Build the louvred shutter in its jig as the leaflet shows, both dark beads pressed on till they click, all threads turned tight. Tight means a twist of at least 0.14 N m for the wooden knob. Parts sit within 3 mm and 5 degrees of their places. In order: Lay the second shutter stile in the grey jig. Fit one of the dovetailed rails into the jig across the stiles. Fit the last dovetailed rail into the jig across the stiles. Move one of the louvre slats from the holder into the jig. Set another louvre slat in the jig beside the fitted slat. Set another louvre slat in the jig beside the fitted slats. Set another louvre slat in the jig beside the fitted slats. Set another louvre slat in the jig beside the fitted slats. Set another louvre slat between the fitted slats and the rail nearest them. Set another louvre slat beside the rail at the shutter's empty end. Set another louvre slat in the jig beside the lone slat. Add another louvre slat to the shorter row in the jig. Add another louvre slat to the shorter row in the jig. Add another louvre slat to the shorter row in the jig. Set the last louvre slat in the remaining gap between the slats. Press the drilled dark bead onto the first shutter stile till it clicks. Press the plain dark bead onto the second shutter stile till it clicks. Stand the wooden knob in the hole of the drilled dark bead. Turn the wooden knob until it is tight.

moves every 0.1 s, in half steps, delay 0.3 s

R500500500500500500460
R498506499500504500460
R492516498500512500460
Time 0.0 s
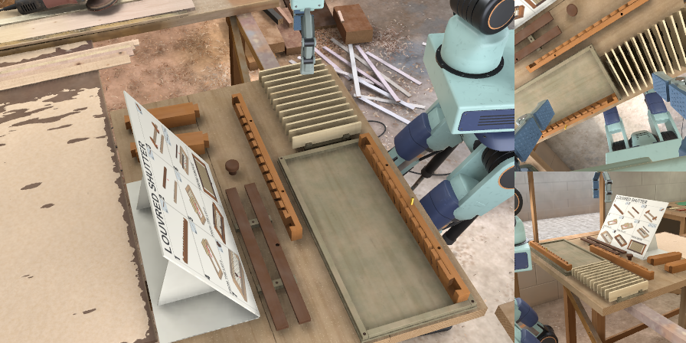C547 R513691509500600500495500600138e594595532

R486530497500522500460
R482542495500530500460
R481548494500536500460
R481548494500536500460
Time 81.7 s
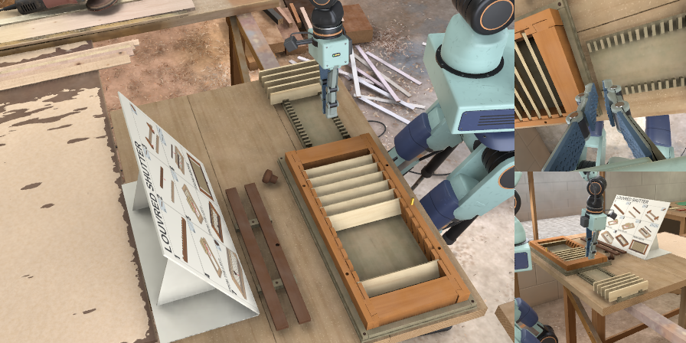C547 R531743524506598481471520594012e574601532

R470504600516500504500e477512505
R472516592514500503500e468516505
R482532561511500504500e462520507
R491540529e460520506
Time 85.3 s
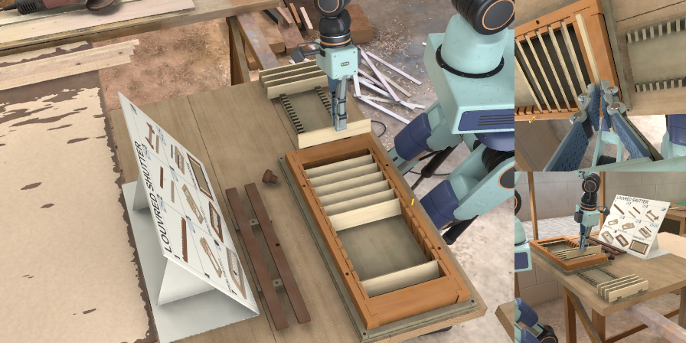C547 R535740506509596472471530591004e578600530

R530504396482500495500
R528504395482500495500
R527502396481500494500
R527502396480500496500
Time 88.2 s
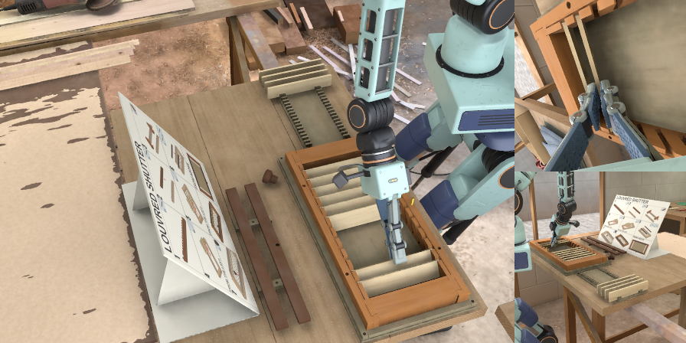C547 R557756429519577439477564573004e555621504

hold
R499496502
R494482515
R490468531
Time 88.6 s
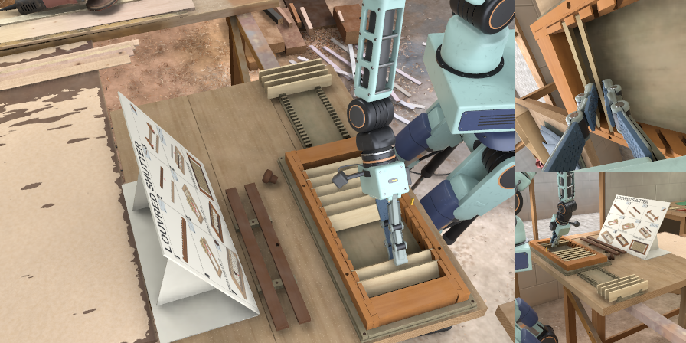C547 R557756429519577439477564573012e555621504

R482462558504500500500
R477468583510500503500
R472478596511500504500
R472490601514500503500
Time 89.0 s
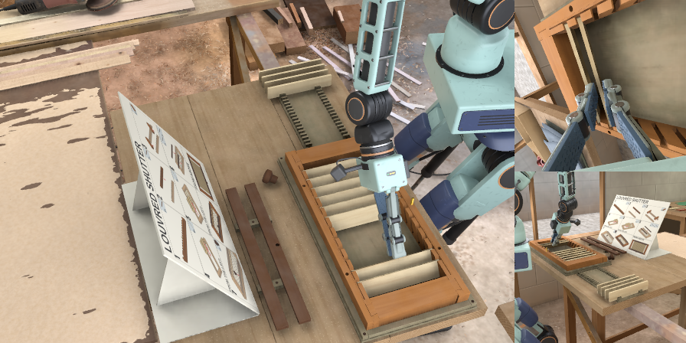C547 R556752433519577439477564573012e557618508

R469496602516500504500
R472496601516498504500
R471496603516498504500
R471498603518500505500
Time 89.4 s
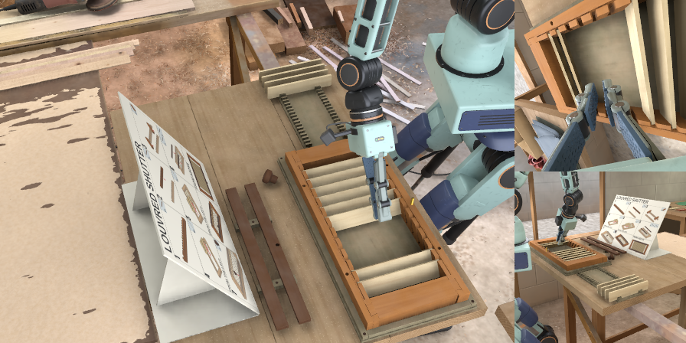C547 R551747450517581444476559577012e564609517

R469496602518500505500
R471496603516500504500
R471496603516500504500
R470496604518500505500
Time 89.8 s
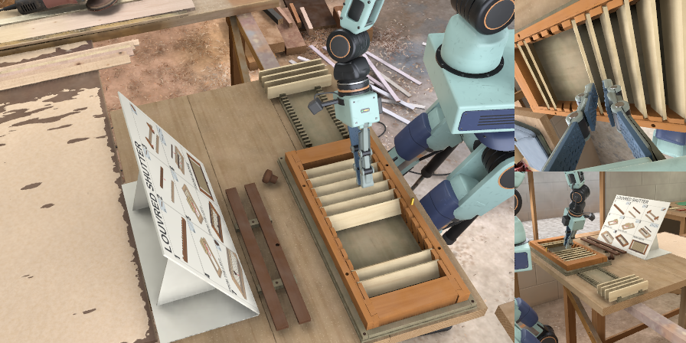C547 R544746475514588455474547584012e569605523

R469496602518498505500e511494508
R468496603516498504500e507496508
R468496603516500504500
R470496604518500505500
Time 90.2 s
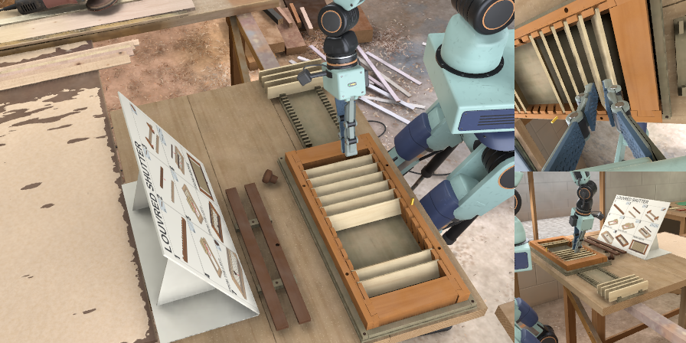C547 R538745497510593465473537589012e572602528

R469496602518500505500
R469496602518500505500
R468496603518500505500
R470496604516498504500
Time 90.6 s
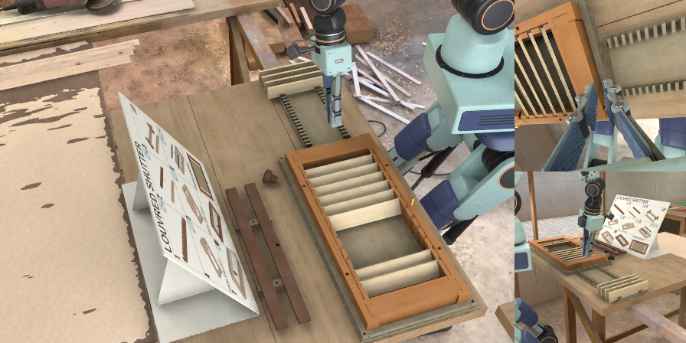C547 R532744520507597476472525592012e573602531

R470496604515500506500
R469496602517500507500
R470504600518500505500
R472516592516500504500
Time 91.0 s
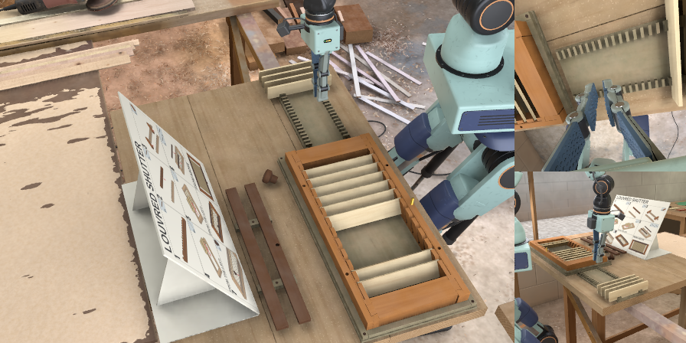C547 R525742542504599487471514595012e572602534

R481532560510500503500e460522506
R492540527
R498528508
R499510502502500501500
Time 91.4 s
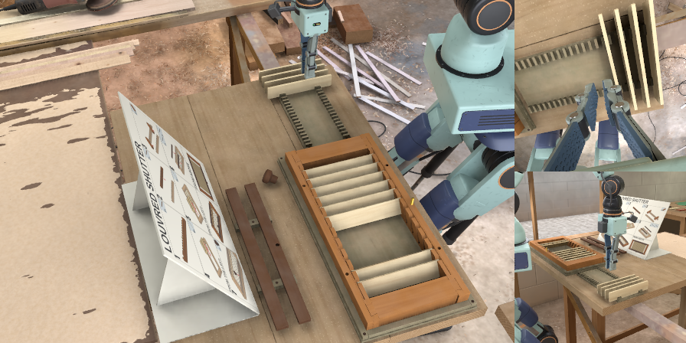C547 R519743563501600498471502596012e567605538

hold
hold
R501520498
R501536498502500501488
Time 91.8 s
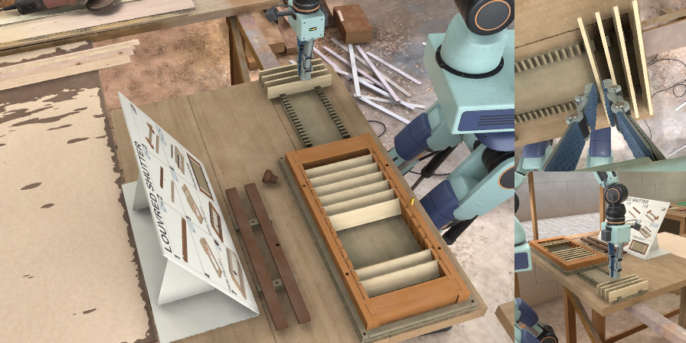C547 R518749567500600500471500596012e561608538

R501528498
hold
hold
hold
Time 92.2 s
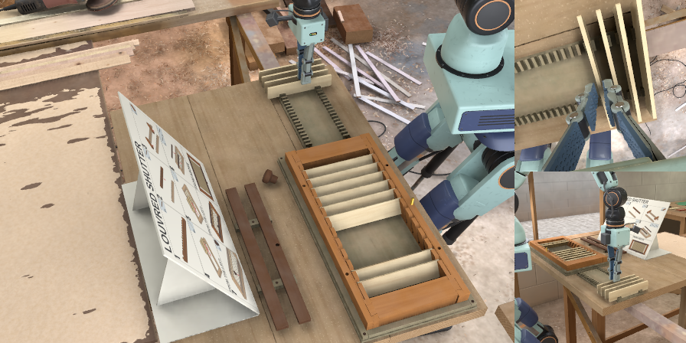C547 R518753567499600501471499596011e558610539

hold
R500498500
R500488500
R500472500
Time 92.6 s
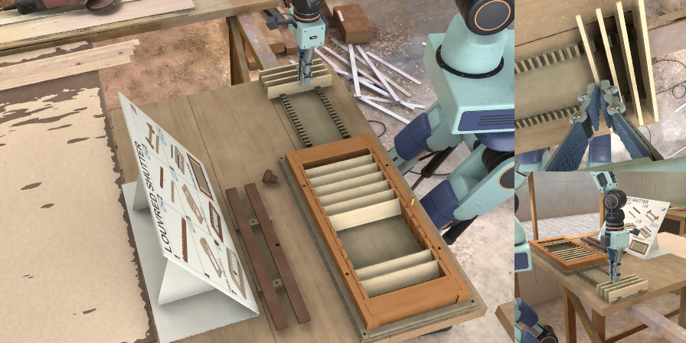C547 R518754567499600501471499596004e558610539

R500458500
R503448495498500499500
R509446471495500497500
R517450441490500497500
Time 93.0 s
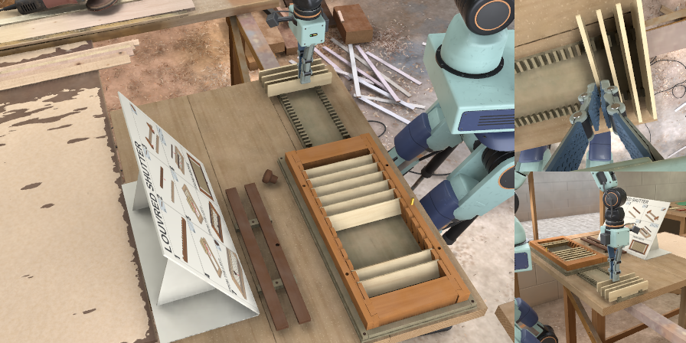C547 R518752567499600501471499596004e560609538

R524472415487500495500
R527494401483500493500
R528504395483500493500
R531502394482500495500
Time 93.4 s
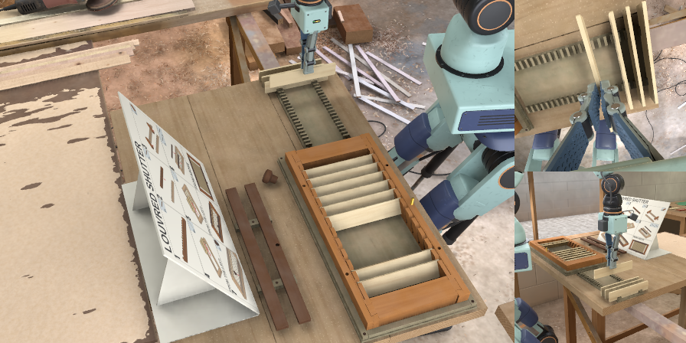C547 R520740560500600497471503596004e570603536

R532502397482500495500
R530504396481500494500
R528504395481500494500e501500485
R530504396481500494500e501500482
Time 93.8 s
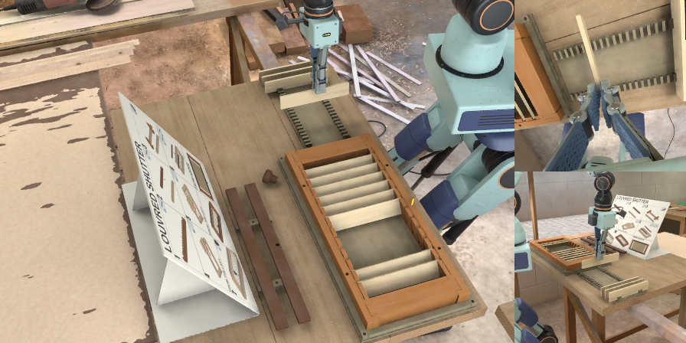C547 R526740538504599486471515595004e575601533

R529502397482500495500
R530502396482500495500
R529502397481500497500
R528502399480500496500
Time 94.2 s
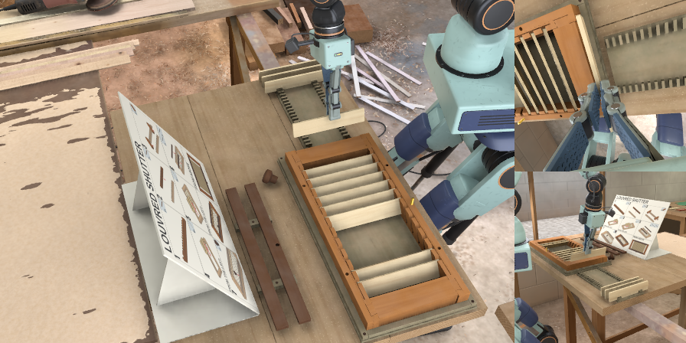C547 R533740516508596473472528592004e576600530

R529502397481500494500
R528504395482500495500
R527504396482500495500
R527502396481502494500
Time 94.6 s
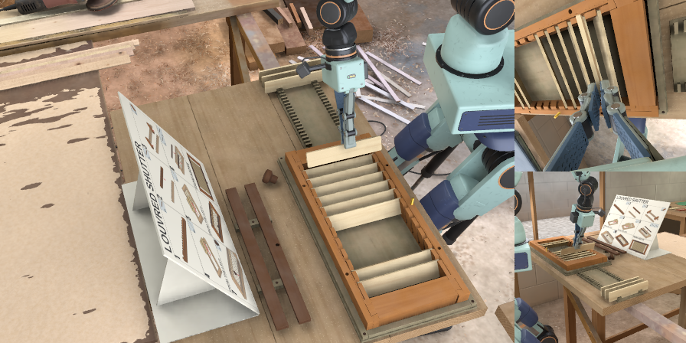C547 R539741493512591461473541587004e575601527

R527502396480502496500
R527504396481500497500e475518470
R526508403484500496500e474522465
R524512411486500497500
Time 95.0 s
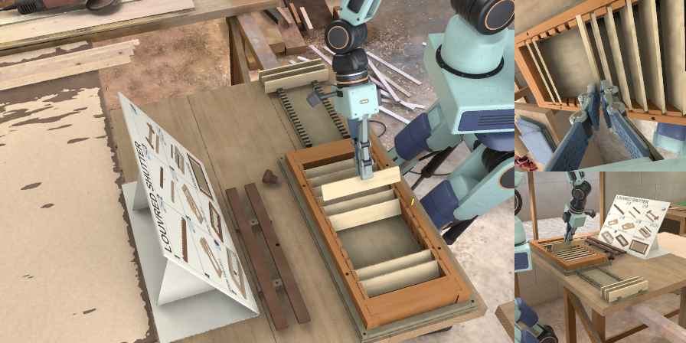C547 R545742473516586452475551582004e571604522

R517522432489500499500
R511526456
R505518478
hold
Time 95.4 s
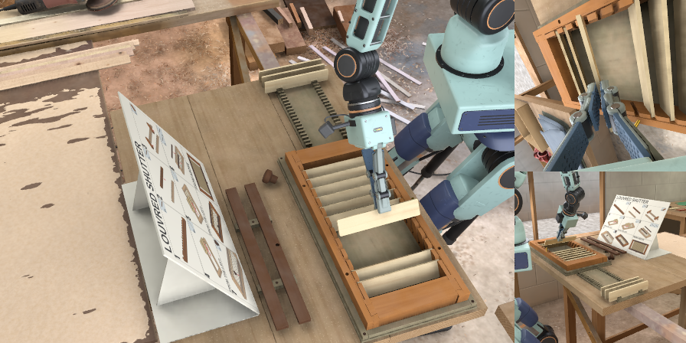C547 R552743449519578441477562575004e565609515

hold
R497500501
hold
hold
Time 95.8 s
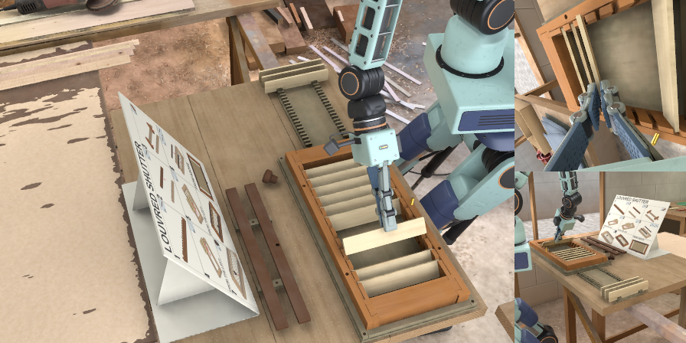C547 R553747443519577439477564573004e562612512

R499504497
R499508493
R501512494
R503514495
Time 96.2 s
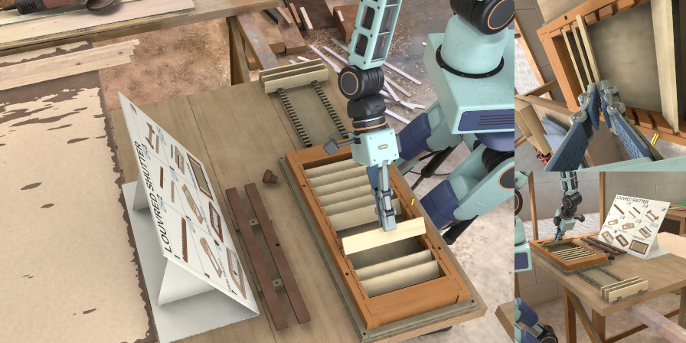C547 R553747443519577439477564573004e562612512

R504520489
R506526481500502500500
R506530476
R505528478
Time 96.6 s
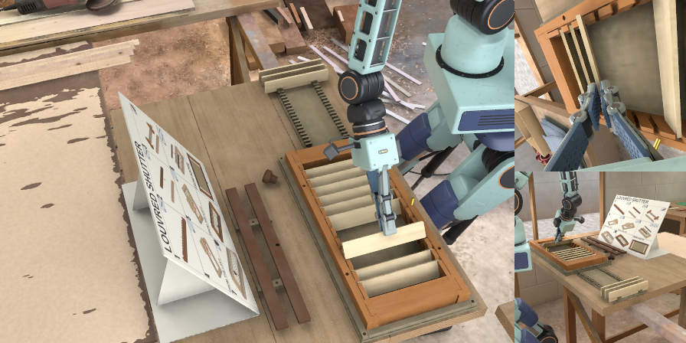C547 R553749441519577439477564573004e560614511

R505518487
hold
hold
R500502500501500498510
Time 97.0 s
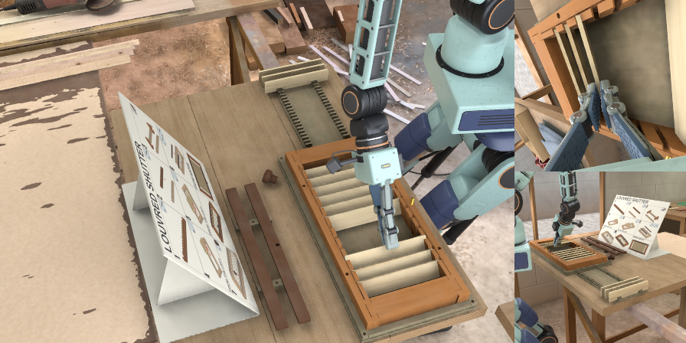C547 R555755437518577438477564573004e556619507

R500502500501500498506
hold
hold
hold
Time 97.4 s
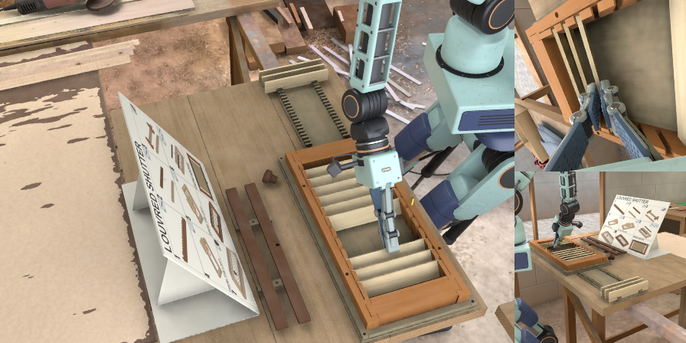C547 R555756436519577439477564573004e555619506

hold
R499496502
R496480516
R490464535502500501500
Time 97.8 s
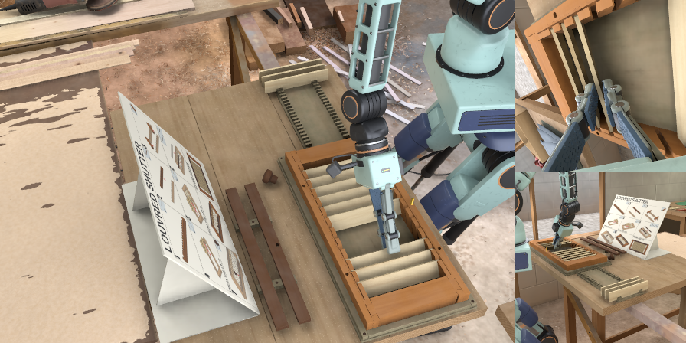C547 R555756436519577439478564573012e555620506

R480462565505500503500
R473468590510500503500
R470480604514500503500
R469490611516500504500
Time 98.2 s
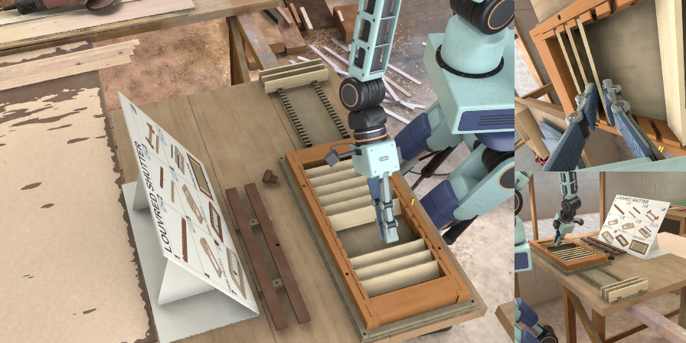C547 R553751442518577439477563574012e558616509

R469496606516498504500
R469498611518498505500
R470496609518500505500
R470496609518500505500
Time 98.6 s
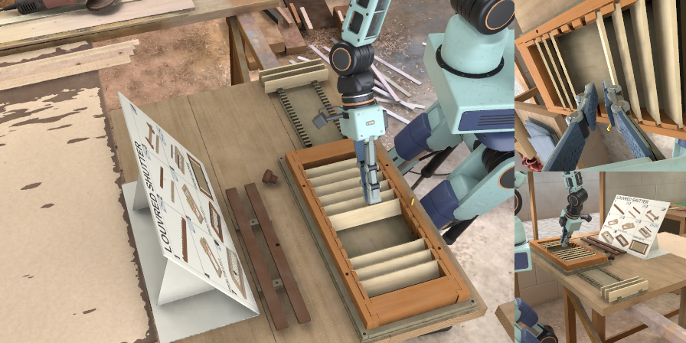C547 R547747464515584447476555580012e565608519

R468496612518500505500
R468496612518500505500e514492512
R466496611519500503500
R468496608519498503500
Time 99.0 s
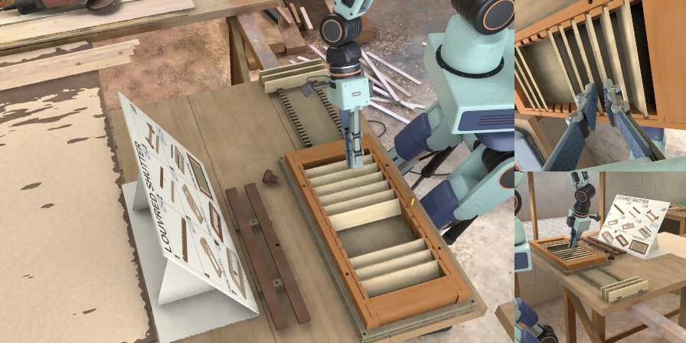C547 R541746485512589456474545585012e570604525

R469496611518498505500
R466496611518500505500
R466496611518500505500
R466496611519500506500
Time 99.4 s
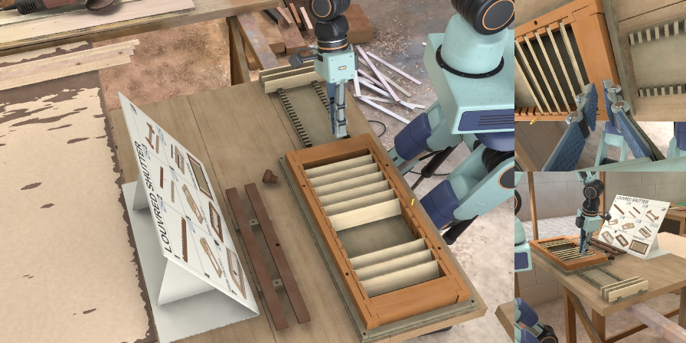C547 R534744512509595469472532590012e572602529

R468496608519500506500
R467496610518500505500
R469496611518500505500
R467496610518500505500
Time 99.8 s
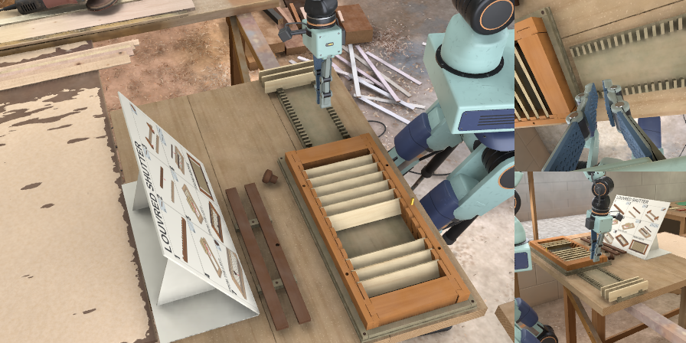C547 R527743536505598481471520594012e571602533

R468502608518500505500e473516508
R472512601518500505500e464520508
R479530568511500504500e460522510
R488542534508500502500e462524511
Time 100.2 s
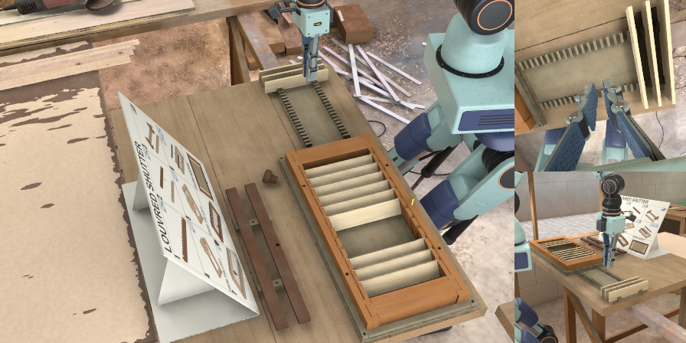C547 R520742560502600493471507595012e568604536

R496532511e477516505
Re493506501
hold
R501500498
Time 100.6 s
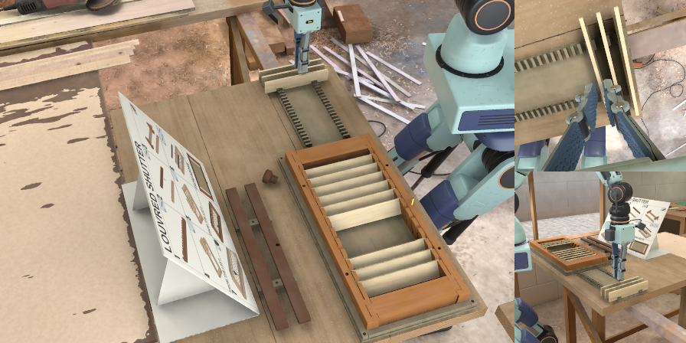C547 R516749573500600500471500596012e560609539

R501504498
R501520498
R500534500
R498526499499498502500
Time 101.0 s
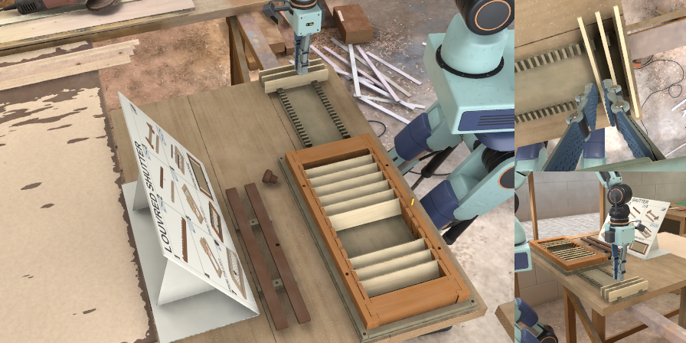C547 R517749573500600501471499596012e559609539

R500510500
R500500500500500500500
R501500498500500500488
R500500500500500500500
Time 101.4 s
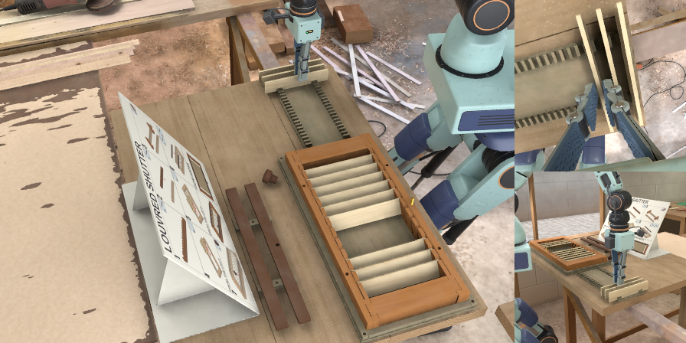C547 R516754573499600500470499595012e556612541

R500500500
hold
hold
hold
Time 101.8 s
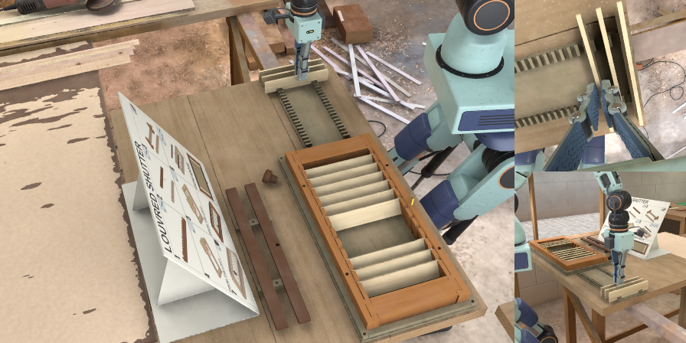C547 R517754573499600500470499595006e556612541

R500498500
R500486500
R500472500
R500458500
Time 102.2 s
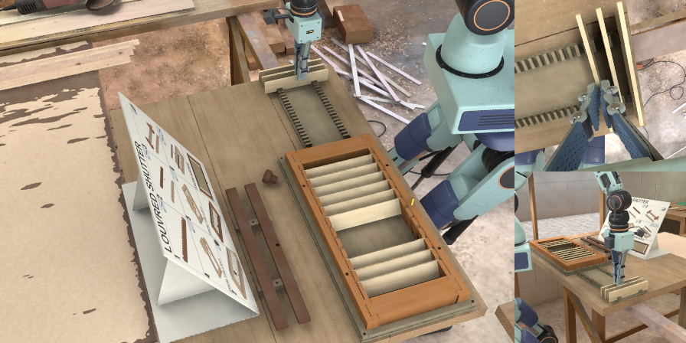C547 R517754573499600500470499595004e556612541

R502450496498500499500
R509446471495500497500
R517450441490500497500
R523472417487500495500
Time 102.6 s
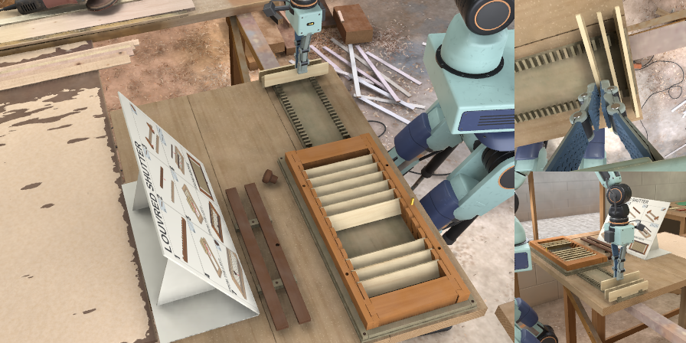C547 R517749573499600500470499595004e560609540

R528494404485500494500
R529504397483500493500e517492482
R530504396482500495500e514494483
R530504396481500494500
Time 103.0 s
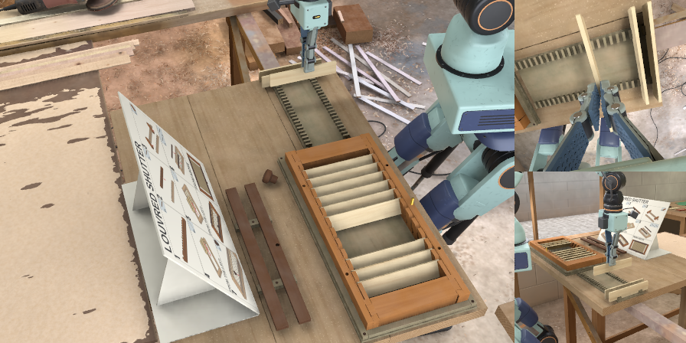C547 R521739559502600493470507595004e569603536

R530502396481500494500
R529502397482500495500
R531502398482500495500
R529502397481500494500
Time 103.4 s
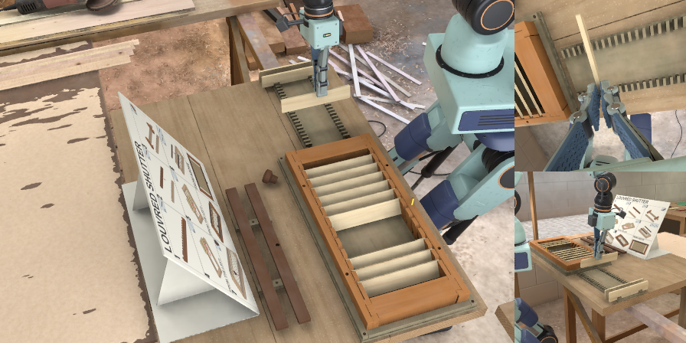C547 R527740536506598481471520593004e573602533

R529504397481500494500
R528504395482500495500
R529502397482500495500
R529502397482500495500
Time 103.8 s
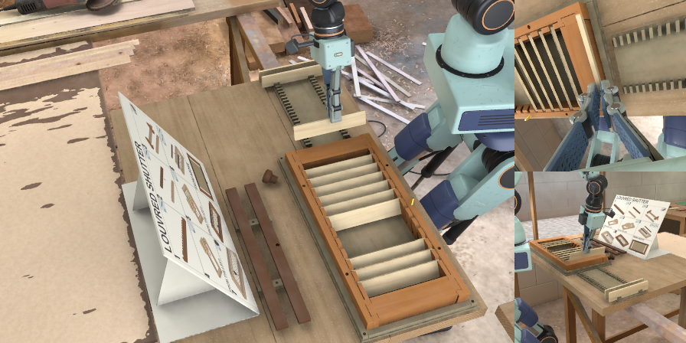C547 R532740516509595470472531591004e575601530

R528502399482502495500
R529502397481500494500e486512476
R530504396480500496500e481514472
R527504396481500497500
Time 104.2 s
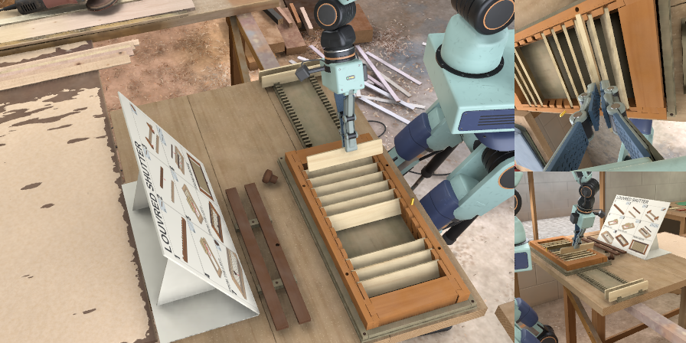C547 R539741491513589457473545585004e573602527

R526504398482500495500
R525508404484500496500
R524512411486502497500
R519520433490502497500
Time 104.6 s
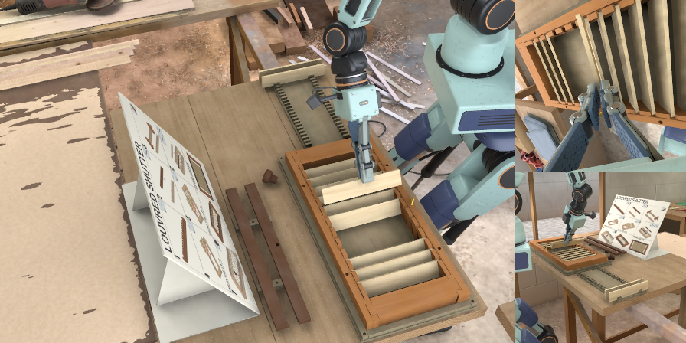C547 R546742468517582446475557579004e570605521

R512526457
R504518480497500501500
hold
R499500502
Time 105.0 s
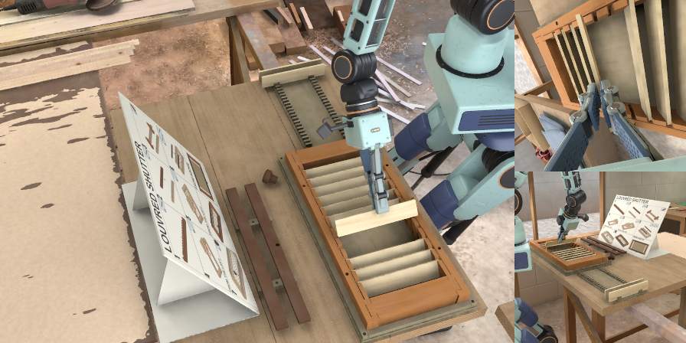C547 R551745451519577439478564574004e564609516

hold
hold
hold
R502504496
R501508494
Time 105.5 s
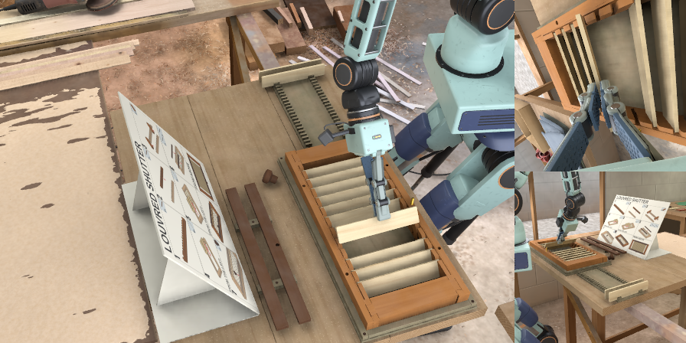C547 R551747449518577439477564573004e562611514

R501510494
R501514494
R505520487
R506526481
R508528477
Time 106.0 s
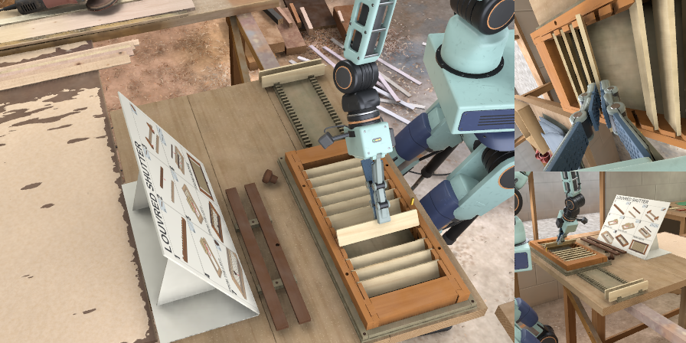C547 R551748448519577439477564573004e561612513

R507528479
R505518487
R500506496
hold
